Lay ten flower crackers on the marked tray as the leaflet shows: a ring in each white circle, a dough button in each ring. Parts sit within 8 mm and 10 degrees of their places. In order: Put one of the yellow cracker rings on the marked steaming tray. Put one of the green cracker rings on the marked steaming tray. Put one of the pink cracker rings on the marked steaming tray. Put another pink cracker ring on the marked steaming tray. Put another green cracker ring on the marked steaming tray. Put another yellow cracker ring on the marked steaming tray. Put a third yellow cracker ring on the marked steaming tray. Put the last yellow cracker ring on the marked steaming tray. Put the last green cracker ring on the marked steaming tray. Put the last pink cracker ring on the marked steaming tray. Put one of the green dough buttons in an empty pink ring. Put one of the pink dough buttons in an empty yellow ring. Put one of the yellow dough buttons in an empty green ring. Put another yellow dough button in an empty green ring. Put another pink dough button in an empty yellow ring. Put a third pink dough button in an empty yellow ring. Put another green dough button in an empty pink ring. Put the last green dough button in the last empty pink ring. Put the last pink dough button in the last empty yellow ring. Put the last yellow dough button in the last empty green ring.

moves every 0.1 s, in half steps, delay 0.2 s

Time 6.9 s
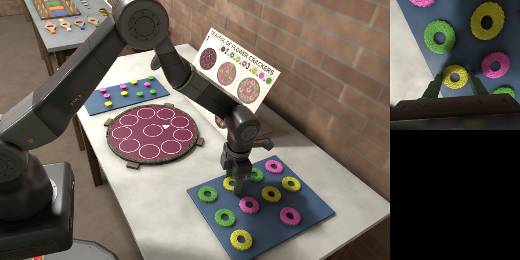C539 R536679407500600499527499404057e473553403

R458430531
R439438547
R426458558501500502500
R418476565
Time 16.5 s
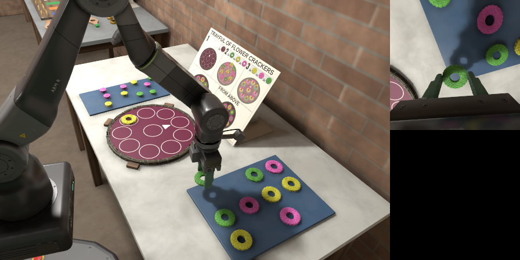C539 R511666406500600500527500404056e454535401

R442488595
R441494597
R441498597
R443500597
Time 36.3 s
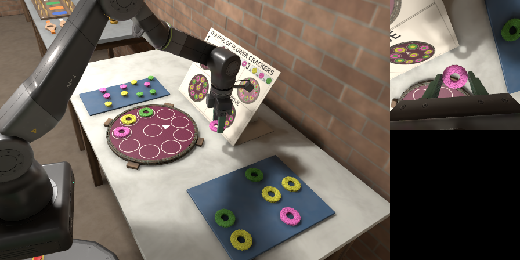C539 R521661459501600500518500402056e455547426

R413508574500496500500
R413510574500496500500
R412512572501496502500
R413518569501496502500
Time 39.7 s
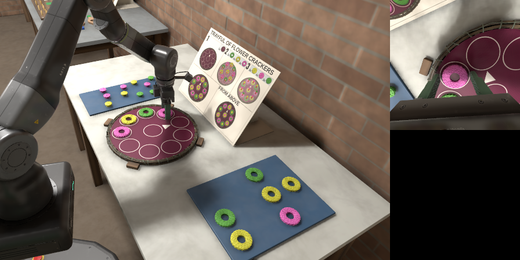C539 R478676494500600500526500403067e434550447

R535444418500508500500
R540464403500508500500
R544480396500508500500
R543488394498508501500
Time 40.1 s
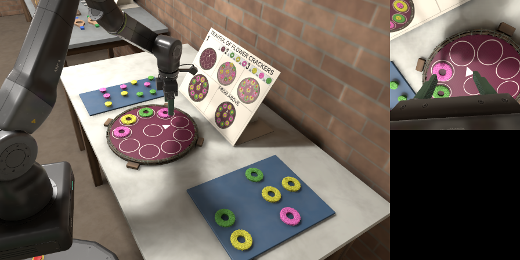C539 R484664480500600500521500402078e435540434

R544494396497508499500
R546496395499508498500
R545498393500508500500
R543500394500508500500
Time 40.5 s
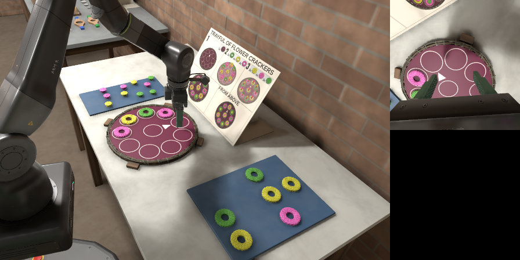C539 R494661458500600500515500401078e440535423

R544500396497506499500
R546500395497506499500
R545504393500508500500
R543506394500508500500
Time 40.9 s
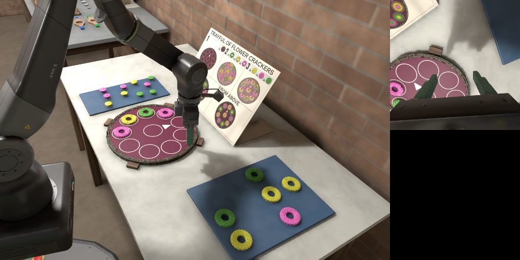C539 R503661436500600500510500401078e446534412

R544506396498508501500
R544508396497508499500
R544510396499508498500
R544512396499506498500
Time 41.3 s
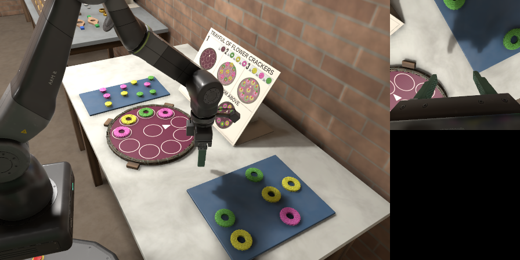C539 R513662413499600500504500400078e453534402

R544518396500506500500
R543524398498508501500
R538532409498508501500
R533538423499506498500
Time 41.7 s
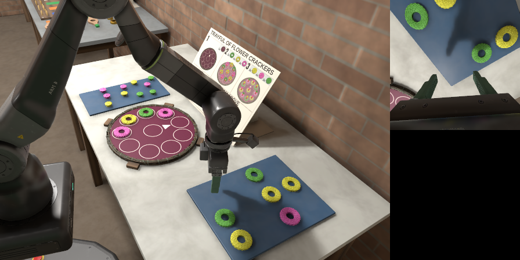C539 R522665391500600501499501400078e462538391

R521536449499504498500
R511530472
hold
R501506497
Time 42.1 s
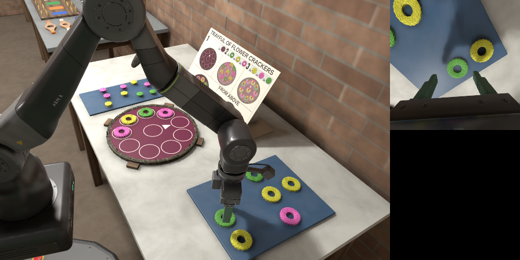C539 R528672377500600500495500400078e469544385

hold
R498502501
hold
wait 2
R496502501
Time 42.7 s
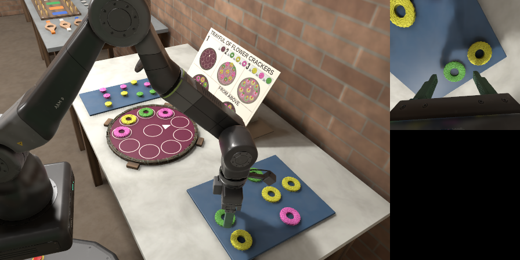C539 R529673376500600500495500400078e469544385

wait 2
R500500500
hold
R500510500
R501528502
R499536503500502500500
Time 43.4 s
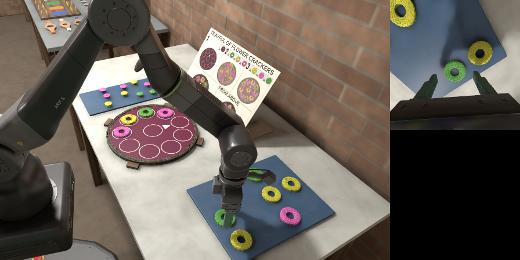C539 R529674376500600500495500400078e470545386

R498530501
R497518499500500500476
R499510498
R500504500
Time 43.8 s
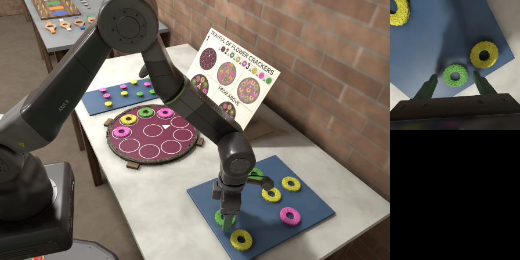C539 R529680376500600500494500400078e473548386

hold
R498502501
hold
hold
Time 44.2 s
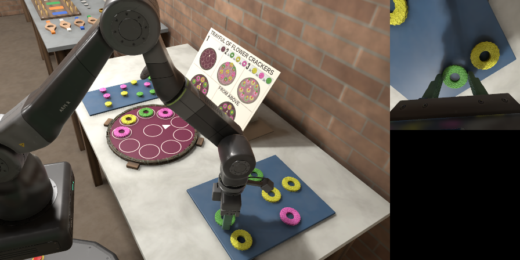C539 R529680376500600500495500400056e473548386

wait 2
R496482501
R491460505
R474438523500498500500
R455428540
R434440557500496500500
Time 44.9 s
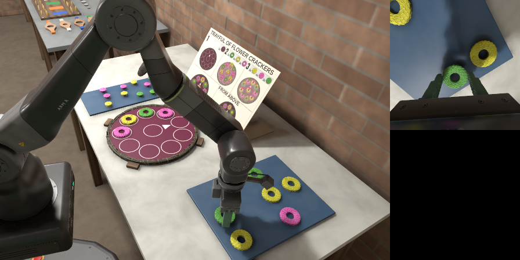C539 R527674377500600500495500400056e468543387

R421462569
R415482575500496500500
R414490578
R414496578500498500500
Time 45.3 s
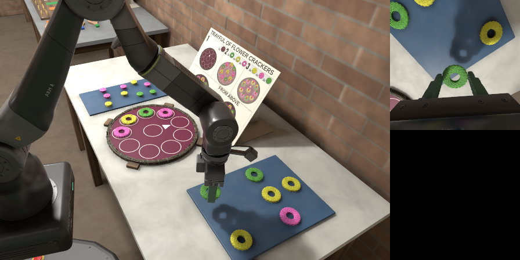C539 R513663390500600500497500400056e453532393

R413498576501498502500
R413500576501496502500
R414502578
R412504578502496499500
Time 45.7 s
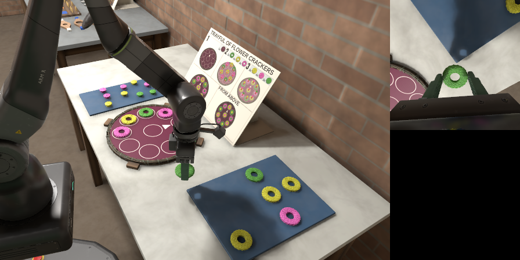C539 R495662407500600499499499400056e441527401

R414506578
R414508578501496502500
R414512578
R413518576503498501500
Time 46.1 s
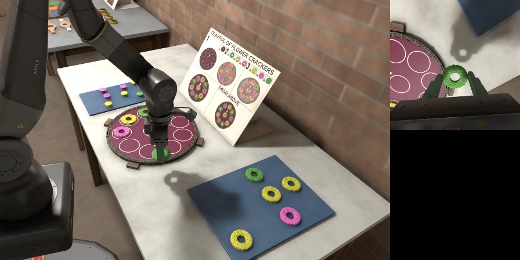C539 R477663423501600499501499400056e430525409

R417524574503498501500
R425534567501496502500
R437540558
R457538540
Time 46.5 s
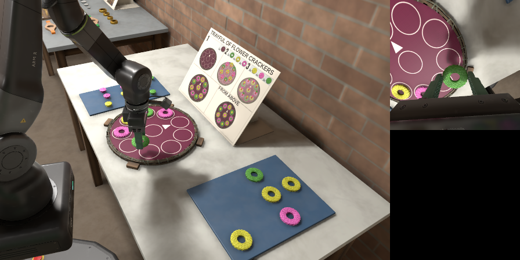C539 R459666439500600500503499400056e422526419

R478532521
R492520507
R497508503
hold
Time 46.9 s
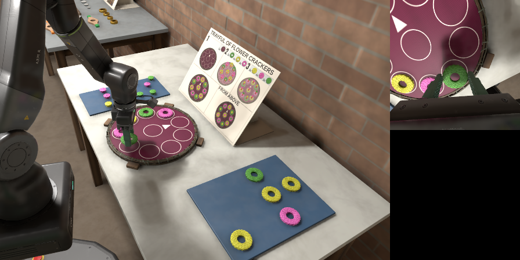C539 R451673446500600499504499400056e422530427

hold
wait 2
R501502497
R503502497
hold
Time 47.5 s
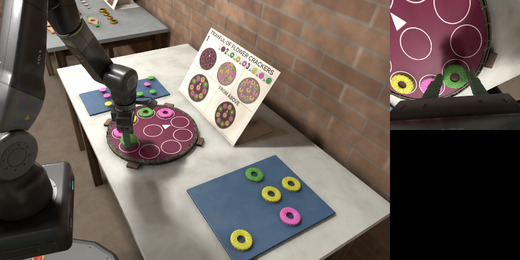C539 R451674447500600500504500400056e422530427

hold
hold
R497514499
R497526499
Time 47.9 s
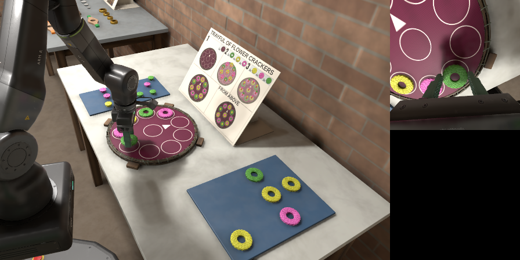C539 R451674446500600500504500400056e422530427

R499528498
R499520498502498499511
R500512500
R500504500500500500500
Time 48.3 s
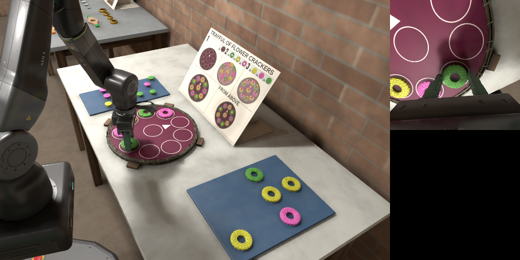C539 R451678446500600500505500400056e424533431

hold
hold
hold
R501484497
R509464495500500500511
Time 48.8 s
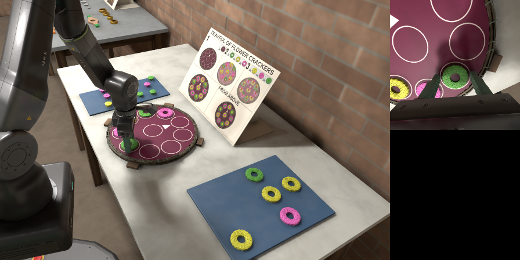C539 R451679446500600500505500400067e424533431

R529444487500498500500
R553436478500494500500
R577444466500494500500
R592464461499494498500
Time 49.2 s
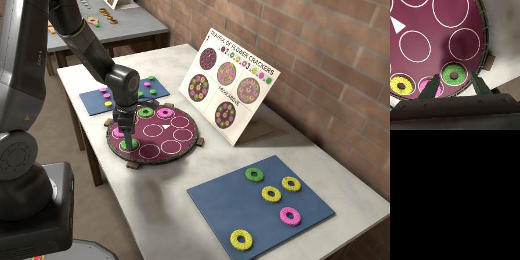C539 R455670445500600500506500400070e423527421

R600480458
R601488457500496500500
R603494456500494500500
R603498456499494498500
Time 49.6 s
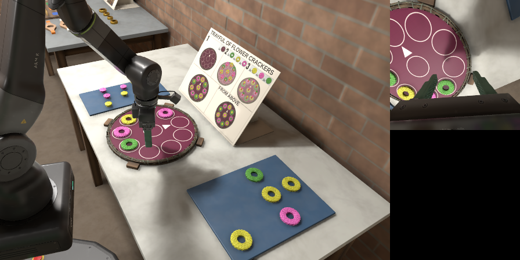C539 R474662436500600500510500400078e431526413

R603500456497496499500
R603500456497496499500
R603502456499494498500
R601502457
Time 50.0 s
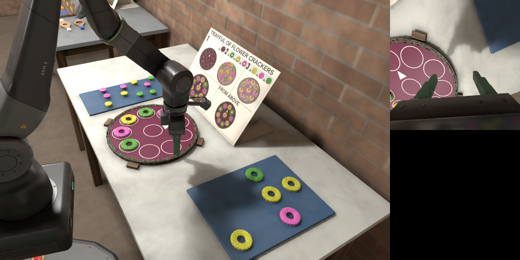C539 R497661427500600500514500401078e444531409

R601504457500496500500
R601506457500494500500
R601508457499494498500
R601508457499496498500
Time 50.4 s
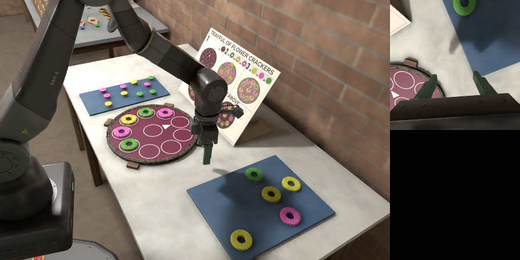C539 R519661418499600500517500402078e457538405

R601510457499496498500
R599512456499496498500
R599518456499494498500
R598524459
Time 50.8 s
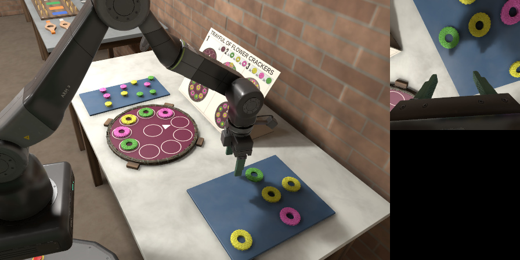C539 R540663409500600500521500402078e470548401

R587532465500496500500
R572538470500496500500
R547536478499496498500
R524528489
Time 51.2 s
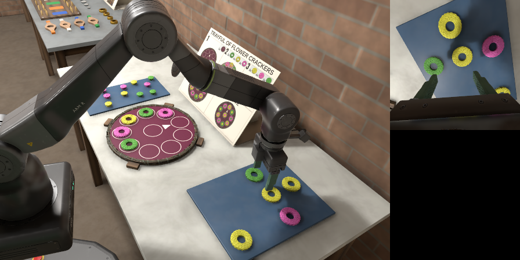C539 R560668400499600500524500403078e483563398

R507514497
hold
hold
hold
